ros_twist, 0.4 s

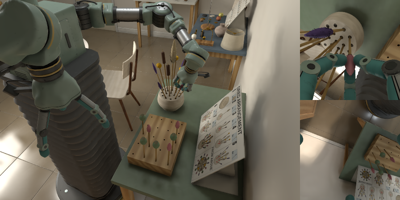R 431 -283 498, 0 0 -100, 0 100 0, 142, tips 0 -82 147, 71 41 147, -71 41 147. L 515 308 228, -31 26 -91, 75 -52 -40, 12, tips 0 15 146, 12 -7 146, -11 -7 146. Base. Camera 761 -485 862, -36 66 -66, 89 45 -4

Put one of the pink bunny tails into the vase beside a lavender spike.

right_twist: {linear: {x: 0.000, y: 0.000, z: 0.000}, angular: {x: 0.00, y: 0.00, z: 0.00}}
right_gripper: {position: 0.142}
right_thumb: {thumb_x: 0.000, thumb_y: 0.000, thumb_z: 0.000}
right_index: {index_x: 0.000, index_y: 0.000, index_z: 0.000}
right_middle: {middle_x: 0.000, middle_y: 0.000, middle_z: 0.000}
left_twist: {linear: {x: 0.000, y: 0.001, z: 0.000}, angular: {x: 0.00, y: 0.00, z: 0.00}}
left_gripper: {position: 0.021}
left_thumb: {thumb_x: 0.000, thumb_y: 0.015, thumb_z: 0.001}
left_index: {index_x: 0.013, index_y: -0.007, index_z: 0.001}
left_middle: {middle_x: -0.012, middle_y: -0.007, middle_z: 0.001}
cmd_vel: {linear: {x: 0.000, y: 0.000}, angular: {z: 0.000}}
